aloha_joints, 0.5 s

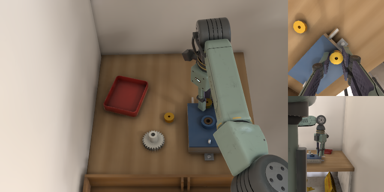R joints -31 112 75 110 64 96 -38, 601 -208 62, 0 0 -100, -71 -70 0, 25. Torso joints 556. Camera 691 513 992, 7 -62 -78, -100 -3 -6
[-0.546, 1.950, 1.302, 1.925, 1.124, 1.674, -0.661, 0.21, 0.556]

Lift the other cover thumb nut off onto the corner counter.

[-0.548, 1.964, 1.306, 1.919, 1.111, 1.670, -1.822, 0.00, 0.555]
